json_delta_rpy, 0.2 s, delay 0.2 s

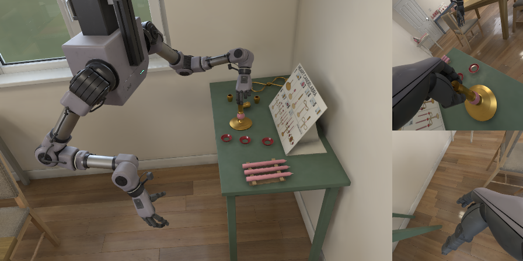R 242 -297 70, 36 55 -75, 26 -84 -48, 96, tips 15 -12 123, 26 105 124, 5 106 125, -16 106 122, -40 102 103. L 433 375 151, 0 0 -100, -5 100 0, 22, tips 15 -27 125, 22 -65 126, 5 -64 125, -12 -43 56, -28 -40 51. Base. Camera 661 -943 1033, -28 73 -62, 96 27 -10

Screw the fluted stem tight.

{"left": {"position": {"x": 0.6, "y": -0.5, "z": 0.0}, "rotation": {"roll": 0.3, "pitch": -0.1, "yaw": 16.6}, "grip": 0.27, "thumb": {"thumb_x": -0.4, "thumb_y": 2.7, "thumb_z": 0.3}, "index": {"index_x": 0.1, "index_y": -2.6, "index_z": 0.3}, "middle": {"middle_x": 0.0, "middle_y": -2.1, "middle_z": 0.2}}}
